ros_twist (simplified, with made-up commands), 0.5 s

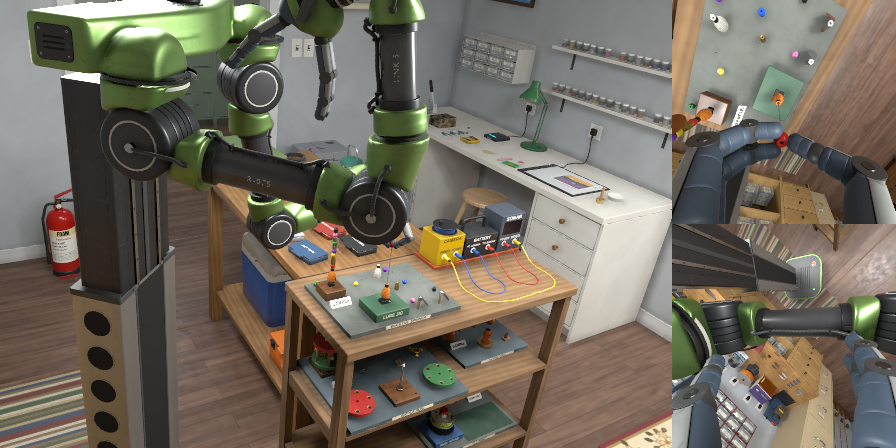R 307 -209 1679, -37 -2 -93, 93 0 -37, 126, tips 0 -75 145, 12 74 147, -12 74 147. L 446 472 1094, 6 -5 -100, 88 -46 8, 4, tips 0 11 130, 12 -10 130, -12 -10 130. Base. Camera 572 -1049 1884, -17 88 -44, 97 23 8

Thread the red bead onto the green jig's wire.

right_twist: {linear: {x: 0.000, y: 0.000, z: 0.000}, angular: {x: 0.00, y: 0.00, z: 0.00}}
right_gripper: {position: 0.126}
right_thumb: {thumb_x: 0.000, thumb_y: 0.000, thumb_z: 0.000}
right_index: {index_x: 0.000, index_y: 0.000, index_z: 0.000}
right_middle: {middle_x: 0.000, middle_y: 0.000, middle_z: 0.000}
left_twist: {linear: {x: 0.001, y: -0.002, z: -0.069}, angular: {x: -0.28, y: 0.00, z: -0.02}}
left_gripper: {position: 0.000}
left_thumb: {thumb_x: 0.000, thumb_y: 0.000, thumb_z: 0.000}
left_index: {index_x: 0.000, index_y: 0.000, index_z: 0.000}
left_middle: {middle_x: 0.000, middle_y: 0.000, middle_z: 0.000}
cmd_vel: {linear: {x: 0.000, y: 0.000}, angular: {z: 0.000}}
